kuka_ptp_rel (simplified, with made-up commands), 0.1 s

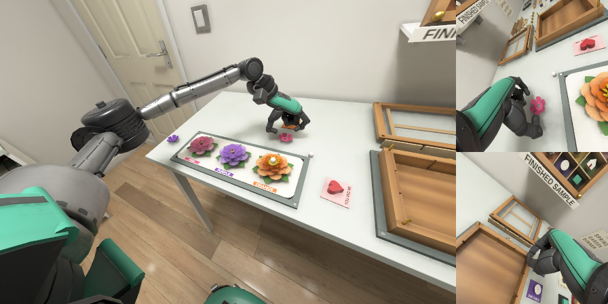R joints 120 72 -83 112 -103 79 -138, 558 -287 969, 0 0 -100, 100 -1 0, 0, tips 13 41 123, 18 52 125, 6 44 68, -10 41 61, -21 40 55. L joints 100 47 -80 88 101 -62 -26, 611 125 849, 0 -1 -100, -45 89 -1, 31, tips 16 -15 107, 16 -78 108, 6 -44 74, -10 -41 66, -21 -40 59. Torso joints 130. Base. Head 31 30. Camera 200 47 1166, 57 45 -69, 50 -86 -15

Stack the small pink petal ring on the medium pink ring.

R: PTP_REL {A1 0.03, A2 0.06, A3 0.03, A4 0.10, A5 0.01, A6 0.03, A7 0.03}
L: PTP_REL {A1 -0.67, A2 0.24, A3 -0.11, A4 0.41, A5 -0.38, A6 0.65, A7 -0.04}
L: GRIP(28.2)
L: SET_thumb({thumb_x 0.0, thumb_y 1.9, thumb_z 0.0})
L: SET_index({index_x 0.0, index_y -0.9, index_z 1.0})
L: SET_middle({middle_x -1.0, middle_y 0.0, middle_z 2.0})
L: SET_ring({ring_x 0.0, ring_y 1.0, ring_z 2.0})
L: SET_little({little_x -0.5, little_y 0.1, little_z 1.4})
